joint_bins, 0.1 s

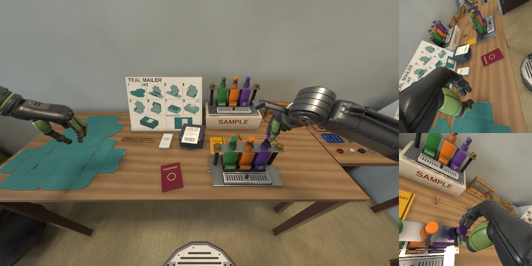R joints 87 61 -73 125 58 -98 80, 460 -265 195, 3 -1 -100, 92 -38 4, 16, tips 14 30 124, 24 61 126, 6 61 125, -10 42 56, -22 42 51. L joints 97 85 -76 96 121 -85 -47, 399 398 237, 0 0 -100, -47 88 -1, 14, tips 15 -32 124, 23 -61 126, 7 -61 125, -10 -40 66, -21 -39 59. Torso joints 364. Base. Head 0 43. Camera 104 1 538, 73 0 -68, 0 -100 0

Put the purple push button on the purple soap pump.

128 128 128 128 128 128 128 4 128 128 128 128 128 128 128 128 128 128 128 128 128 128 128 128 128 128 128 128 128 128 37 128 128 128 128 128 128 128 128 128 128 128 128 128 128 128 128 128 128 128 128 128
